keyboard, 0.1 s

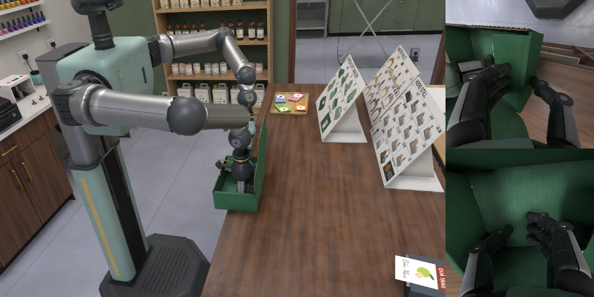R 12 798 968, 1 100 0, 22 0 98, 22, tips 0 -20 145, 23 19 147, 0 20 147, -23 18 146. L 27 745 1118, -10 89 -44, 19 45 87, 31, tips 0 25 145, 23 -23 147, 0 -23 147, -23 -23 146. Base. Camera 819, -4 53 85, 100 8 0

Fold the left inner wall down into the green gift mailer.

R> z5 L> f4 s1 i4 l1 x1
